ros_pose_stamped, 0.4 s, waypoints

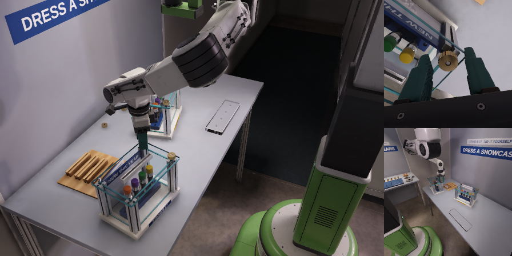R 541 251 187, 1 -1 -100, 65 -76 1, 44. Base. Camera 37 965 906, 32 -72 -61, -91 -42 1
pose: {position: {x: 0.5410, y: 0.2512, z: 0.1865}, orientation: {x: 0.938, y: 0.347, z: 0.002, w: 0.005}}
gripper: {position: 0.0444}
base: {forward: 0.0000, left: 0.0000, turn_left: 0.000}

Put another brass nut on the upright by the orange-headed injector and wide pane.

pose: {position: {x: 0.5801, y: 0.2141, z: 0.2265}, orientation: {x: 0.899, y: 0.438, z: 0.007, w: 0.023}}
base: {forward: 0.0001, left: 0.0000, turn_left: 0.000}
